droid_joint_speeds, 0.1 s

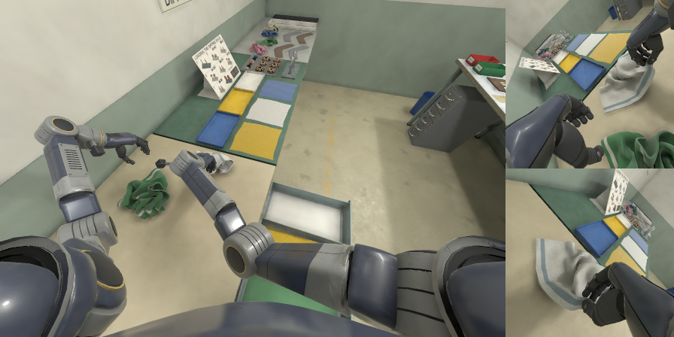R joints -63 56 35 39 -56 -63 51, 522 215 902, 0 0 -100, 100 -3 0, 2, tips 15 40 123, 21 57 125, 4 56 125, -13 52 122, -28 53 109. L joints 53 52 -24 60 53 -91 -60, 539 459 988, 0 0 -100, -82 57 0, 47, tips 15 -16 124, 21 -78 126, 4 -78 125, -12 -78 121, -28 -80 109. Torso joints 662. Base. Head 0 54. Camera 106 3 1513, 58 0 -81, 0 -100 0

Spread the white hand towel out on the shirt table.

[-0.05, 0.11, -0.09, -0.24, -0.06, 0.01, 0.13, 1.00, 0.000, 0.000, 0.000, 0.000, 0.000, 0.000, 0.000, 0.000, 0.000, 0.000, 0.000, 0.000, 0.000, 0.000, 0.000, 0.01, 0.00, 0.00, 0.01, 0.00, -0.01, -0.01, 0.50, 0.000, 0.000, 0.000, 0.000, 0.000, 0.000, 0.000, 0.000, 0.000, 0.000, 0.000, 0.000, 0.000, 0.000, 0.000, 0.000, 0.010, -0.011, -0.12, 0.00, 0.00]
